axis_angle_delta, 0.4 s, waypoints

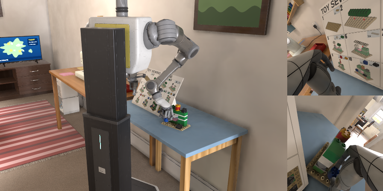R 272 -162 31, 0 0 -100, -21 -98 0, 13, tips 16 30 122, 18 71 123, 7 48 67, -12 47 60. L 412 159 112, 0 0 -100, -87 -50 0, 29, tips 15 -19 122, 17 -81 123, 7 -47 80, -11 -44 71. Base. Camera -1109 -825 687, 82 49 -31, 51 -86 -1

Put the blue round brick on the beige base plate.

right position: -0.5 -0.4 -0.7; rotation: -0.08 0.13 0.99 0.5; gripper: 0.0; thumb: 0.2 2.2 -0.7; index: 0.4 -2.1 -1.0; middle: 0.0 0.0 0.0; ring: 0.0 -0.1 0.0
left rotation: 1.00 -0.05 -0.01 0.1; gripper: 2.8; thumb: 0.0 0.0 0.0; index: 0.0 -0.1 0.0; middle: 0.0 0.0 0.0; ring: 0.0 0.0 0.0
base: 0.0 0.0 0.0
